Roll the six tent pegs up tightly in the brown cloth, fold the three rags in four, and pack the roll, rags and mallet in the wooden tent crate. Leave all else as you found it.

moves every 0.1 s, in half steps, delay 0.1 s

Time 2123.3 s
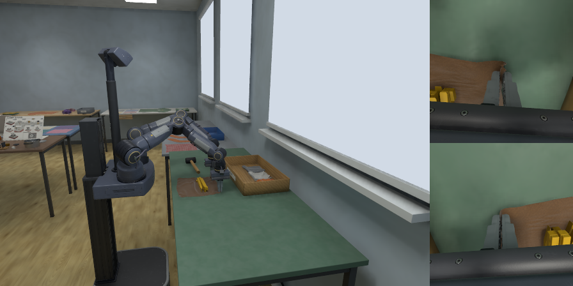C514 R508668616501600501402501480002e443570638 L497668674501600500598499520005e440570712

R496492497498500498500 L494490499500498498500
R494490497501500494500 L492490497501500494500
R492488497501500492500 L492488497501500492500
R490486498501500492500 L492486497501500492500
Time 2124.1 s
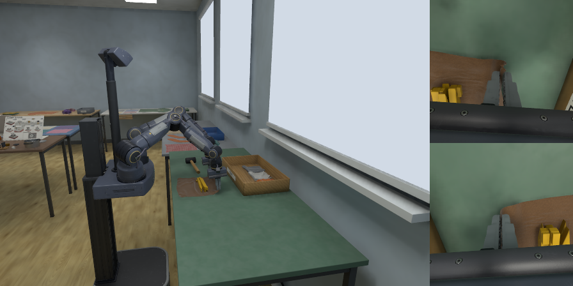C514 R506664615510600502403510480002e438565639 L495664674510600501597490521005e436563713

R486484497504500487500 L489480496504500487500
R486482497503500484500 L485478495503500484500
R487482496503500484500 L482480497503500484500
R487482496503500484500 L484482497503500484500
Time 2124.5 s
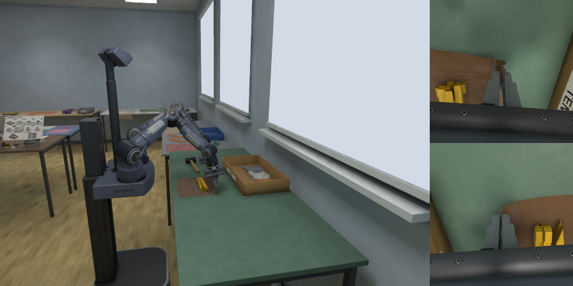C514 R504661615519598504404520480002e434559639 L493660673519598504596480520005e433556712

R484484497503500484500 L485480495505500485500
R482486497503500482500e481472494 L483482495505500483500
R481486494505500483500 L481486494503500482500
R481488494505500483500 L478488496503500482500
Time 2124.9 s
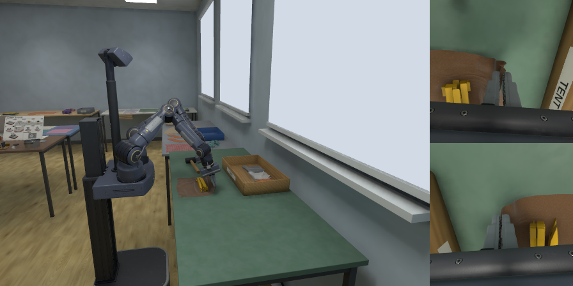C514 R501658615531595506407532481002e429552638 L489657673531595507593468520005e429548709

R480488496503500482500 L478488496505500483500
R478488496503500482500 L479488494505500483500
R479490494503500482500 L479488494503500482500
R481494494503500484500e486500510 L478492496503500484500
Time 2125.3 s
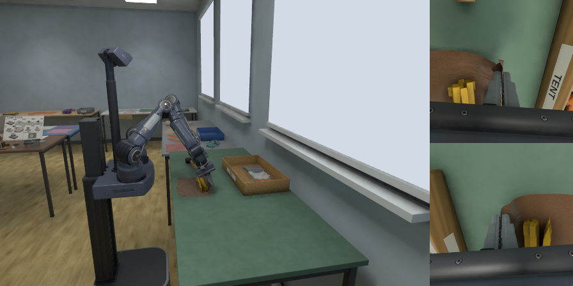C514 R497656614543590509412544482002e426545634 L485654672543590509588456518002e426542705

R484496497503500482500e484514523 L480494496503500482500
R484498497505500483500 L480498496505500483500
R487496496503500482500 L481498494503500482500
R487496496504500480500 L481496494503500482500
